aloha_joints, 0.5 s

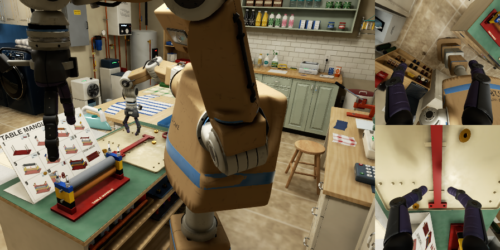R joints 95 82 -129 53 -62 20 -70, 217 -711 106, 0 1 -100, -73 69 0, 42, tips 0 -30 146, 0 29 147. L joints 165 10 -142 90 -70 72 -123, 339 230 521, 0 0 -100, 0 -100 0, 126, tips 0 75 146, 0 -74 147. Torso joints 685. Base. Camera 219 705 725, -20 -90 -38, -98 20 4
[2.878, 0.176, -2.471, 1.577, -1.217, 1.253, -2.140, 1.00, 0.000, 0.075, 0.146, 0.000, -0.074, 0.147, 1.656, 1.423, -2.243, 0.931, -1.086, 0.353, -1.223, 0.33, 0.000, -0.030, 0.146, 0.000, 0.029, 0.147, 0.685, 0.000, 0.000, 0.000]

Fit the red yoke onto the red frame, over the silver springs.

[2.877, 0.180, -2.468, 1.581, -1.218, 1.249, -2.137, 1.00, 0.000, 0.075, 0.146, 0.000, -0.074, 0.147, 1.348, 1.373, -2.107, 0.812, -0.940, 0.454, -1.259, 0.33, 0.000, -0.030, 0.146, 0.000, 0.029, 0.147, 0.686, 0.000, 0.000, 0.000]
